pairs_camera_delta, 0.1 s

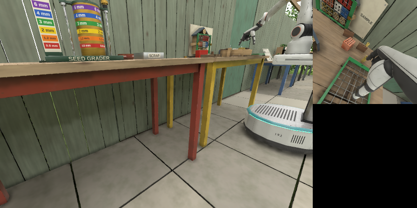R 1113 -749 1609, 0 94 34, -60 -27 75, 97, tips 21 -14 176, 21 147 177, 9 62 106, -14 57 94, -31 56 84. Base. Camera 807, -2 -94 -33

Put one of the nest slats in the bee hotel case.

position x=-16 y=-5 z=+14 rotation rx=+0.1 ry=+6.6 rz=+2.3 grip=-19 thumb thumb_x=+0 thumb_y=+16 thumb_z=+1 index index_x=+0 index_y=-10 index_z=+1 middle middle_x=+0 middle_y=+0 middle_z=+0 ring ring_x=+0 ring_y=+0 ring_z=+0 little little_x=+0 little_y=+0 little_z=+0 | base forward=+0 left=+0 turn_left=+0.0
